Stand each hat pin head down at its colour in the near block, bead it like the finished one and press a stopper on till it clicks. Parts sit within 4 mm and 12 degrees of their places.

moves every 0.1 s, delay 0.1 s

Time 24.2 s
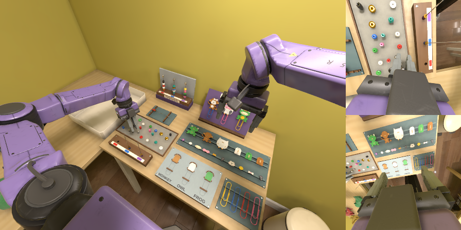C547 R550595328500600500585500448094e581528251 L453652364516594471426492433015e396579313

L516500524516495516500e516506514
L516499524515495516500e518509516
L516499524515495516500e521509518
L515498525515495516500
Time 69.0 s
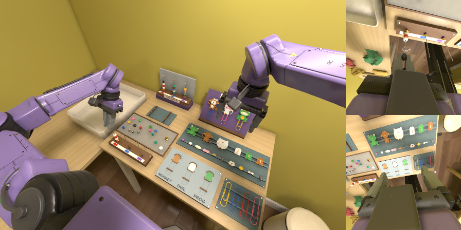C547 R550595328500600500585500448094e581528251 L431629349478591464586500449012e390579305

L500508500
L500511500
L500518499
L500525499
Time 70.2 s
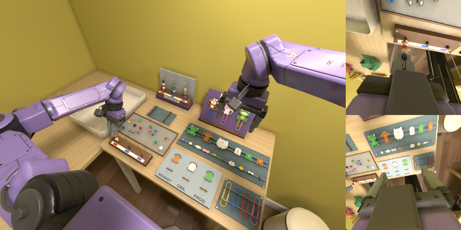C547 R550595328500600500585500448094e581528251 L431643349478591464586500449012e390581305

L500500500500500500510
L500499499500500500507
hold
hold
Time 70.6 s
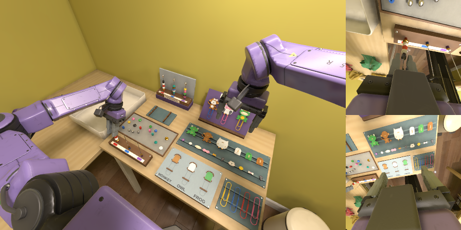C547 R550595328500600500585500448094e581528251 L431643349478591464586500449019e390580305

L501500502
L506499511
L514498520500499500500
L525500526500496500500
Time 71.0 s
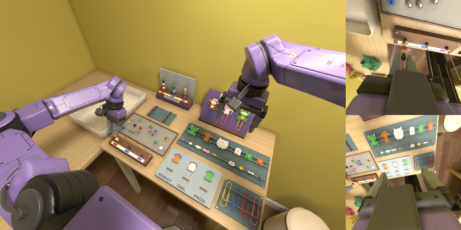C547 R550595328500600500585500448094e581528251 L432642351478591463586500449019e391580306

L536505525500491500500
L545513518500485500500e531485533
L549518510501482499500
L540517504501484499500
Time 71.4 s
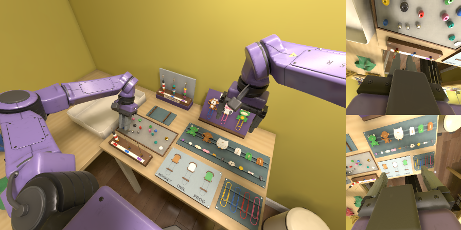C547 R550595328500600500585500448094e581528251 L444645359482590461592501460019e400572318

L527512502501489499500
Re500500500 L518508501500494499500e507513506
Re500500500 L514506501500495499500e502526502
L513506501500495500500e501534499
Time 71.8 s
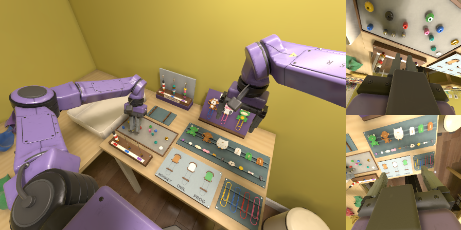C547 R550595328500600500585500448094e581528251 L455649360488590459596500472019e407573324

L511506502501494500500e500535497
L512505502501494500500e503534498
L514506501500494500500e505532498
L521509502500492500500e512540499
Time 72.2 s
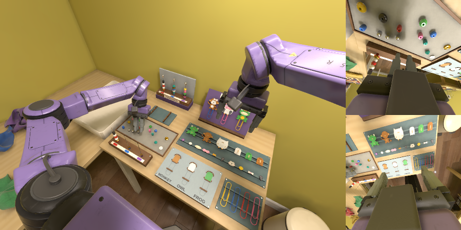C547 R550595328500600500585500448094e581528251 L459651361491591459598501479019e407585323

L528512503500489499500e518548498
L532514503500487499500e523551496
L529514503500487499500e524544496
L524511502500489500500e521533496
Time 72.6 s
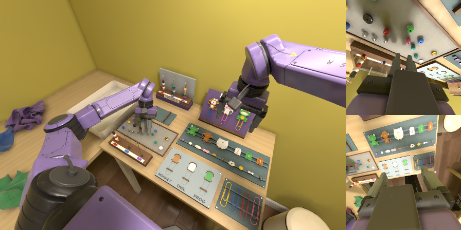C547 R550595328500600500585500448094e581528251 L468655362497590458600500492019e413600323

L515507501e514520497
hold
hold
hold
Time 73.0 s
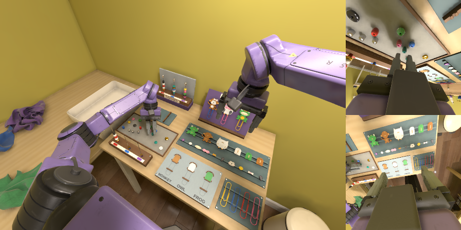C547 R550595328500600500585500448094e581528251 L473658362500590457600500500019e419609322

L500506500
L500512501
L500517501
L501515500
L500510500
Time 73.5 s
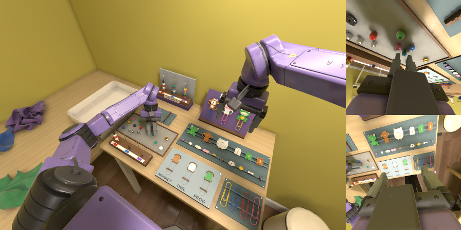C547 R550595328500600500585500448094e581528251 L473661362500590457600500499019e420611321

hold
L500500500
hold
L501499500500500500491
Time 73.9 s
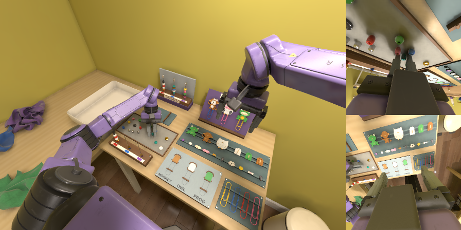C547 R550595328500600500585500448094e581528251 L473664362500590457600500499019e420612321

L500500500
hold
L500500500500500500497
L500500500500500500497
hold
L499494498500503500500
L496482497501507500500
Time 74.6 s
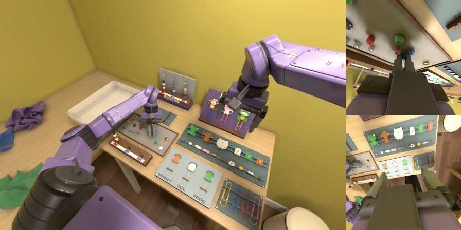C547 R550595328500600500585500448094e581528251 L473664363500590457600500499011e420612321

L494467496501513500500e488474508
L491454495500518500500e485460512
L489447494500522500500e485452513
L487444493499523500500e486453510
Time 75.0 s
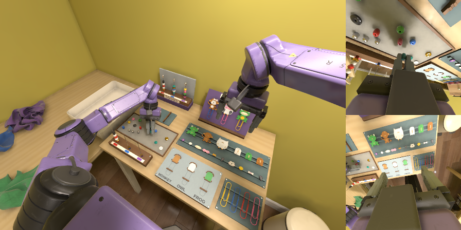C547 R550595328500600500585500448094e581528251 L472655361494591459599500486011e417604323

L482446489499523500500
L474450481499521500500
L465460472500517500500
L457474463500512500500
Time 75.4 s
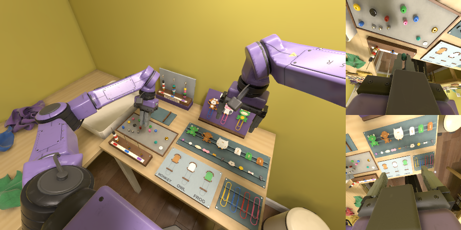C547 R550595328500600500585500448094e581528251 L466635358483591462591500459011e410588325

L458487463
L465496468499503501500
L477500479
L489501489
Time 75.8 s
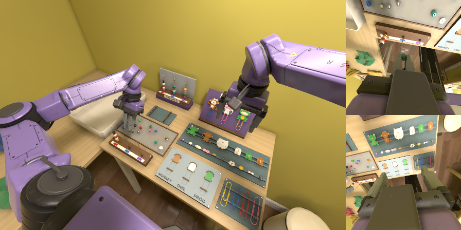C547 R550595328500600500585500448094e581528251 L452628346479591465586500450011e397579314

hold
hold
hold
hold
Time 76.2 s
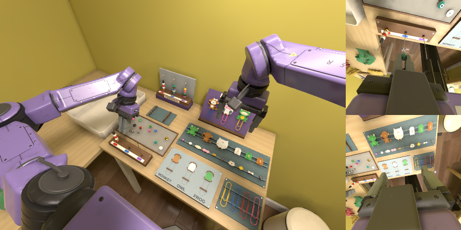C547 R550595328500600500585500448094e581528251 L449628343478591464586500449011e394577311

L497500496
L495501492
L495501491
L496502493
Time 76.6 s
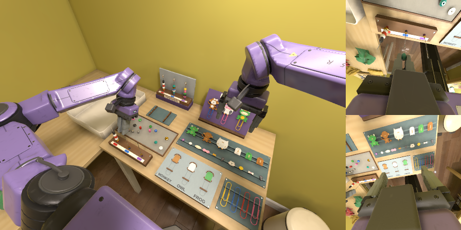C547 R550595328500600500585500448094e581528251 L448629341478591464586500449011e394576310

L498503496
L499505499
L500508500
L500511500
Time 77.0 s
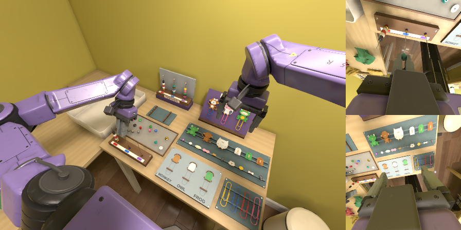C547 R550595328500600500585500448094e581528251 L447630340478591464586500449011e393575309

L500521499
L500531499
L500544500
L500551500
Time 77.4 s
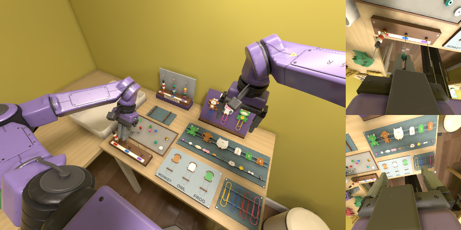C547 R550595328500600500585500448094e581528251 L447638340478591464586500449011e393576309

L500548500
L500537500
L500521500
hold
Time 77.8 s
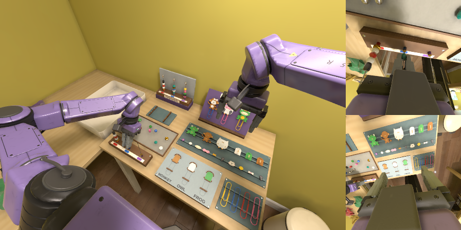C547 R550595328500600500585500448094e581528251 L447654340478590463586500449011e395580311

hold
hold
L500500500500500500513
hold
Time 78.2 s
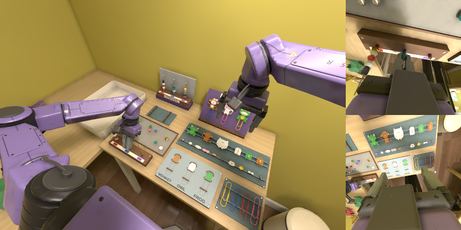C547 R550595328500600500585500448094e581528251 L447655340478591464586500449011e395580312

hold
hold
L501499502
L507497511
L515496520
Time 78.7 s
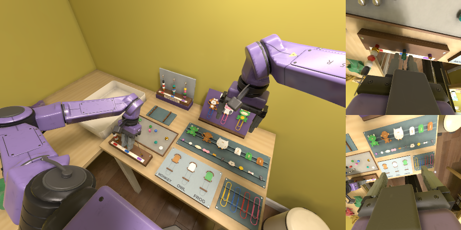C547 R550595328500600500585500448094e581528251 L447655340478591464586500449024e395580312

L528497522
L540500517
L550503505
L556506495
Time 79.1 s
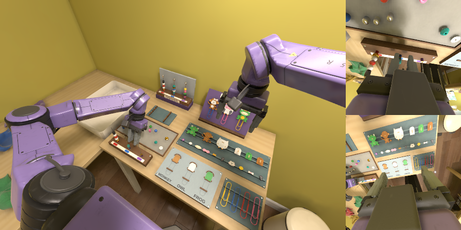C547 R550595328500600500585500448094e581528251 L455654347478591463586500450024e402586318

L558507489
L556508488e535525516
L547506490e531525511
L535505492e524523505
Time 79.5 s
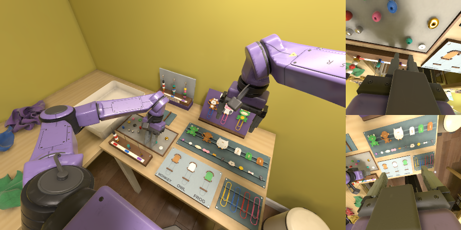C547 R550595328500600500585500448094e581528251 L475657345478590464586501449024e414593326

L519502496
hold
L501500500
hold
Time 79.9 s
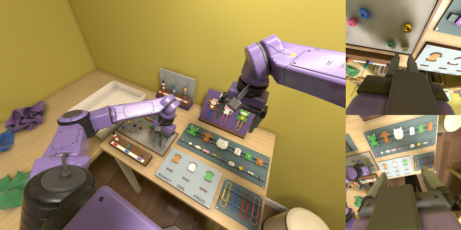C547 R550595328500600500585500448094e581528251 L484658343478591464586500449024e421599327

hold
L500507500
L500513499
L500517499e501511496
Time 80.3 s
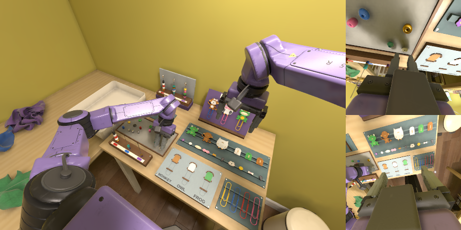C547 R550595328500600500585500448094e581528251 L484659343478591464586500449024e421600327

L500515499
hold
L500504500
hold
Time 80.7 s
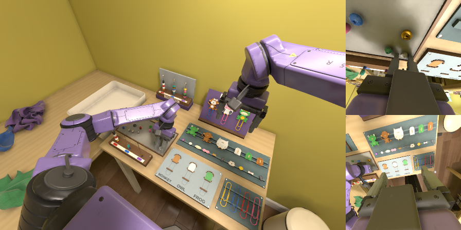C547 R550595328500600500585500448094e581528251 L484664342478591463586500449024e421603326

L500500500500500499490
hold
L499498500
L496487500
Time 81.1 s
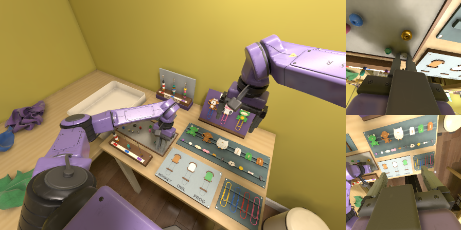C547 R550595328500600500585500448094e581528251 L484664342479591464586500449018e421603326

L492473499500500500496
L487456499
L483446498
L479441499
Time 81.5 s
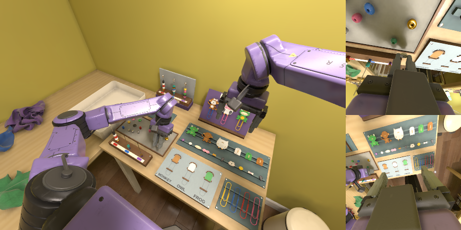C547 R550595328500600500585500448094e581528251 L481654342479591464586500449018e418599326

L474442499
L465449500
L455458500
L446472501
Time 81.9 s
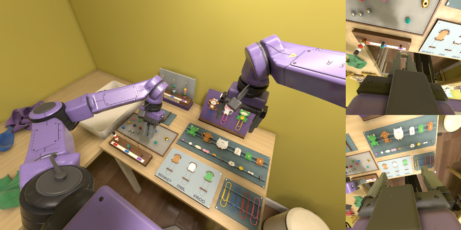C547 R550595328500600500585500448094e581528251 L471635342480591464586499449018e409588324

L442485502
L449495501
L462499501
L479501500500500501500
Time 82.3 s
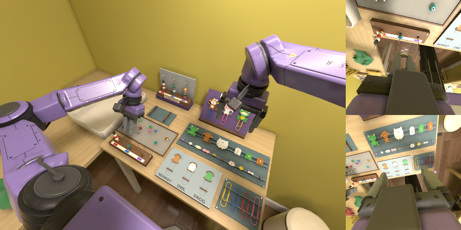C547 R550595328500600500585500448094e582528251 L453629343480591464586499450018e397579314

hold
hold
hold
hold
L497500496
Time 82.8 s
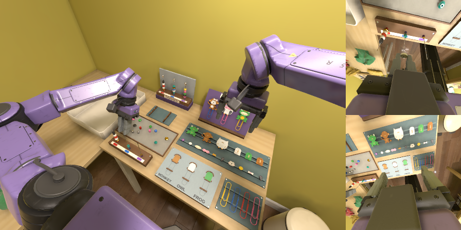C547 R550595328500600500585500448094e581528251 L449629342479591464586500450018e394577311

L495500492
L494501491
L495501493
L497503496
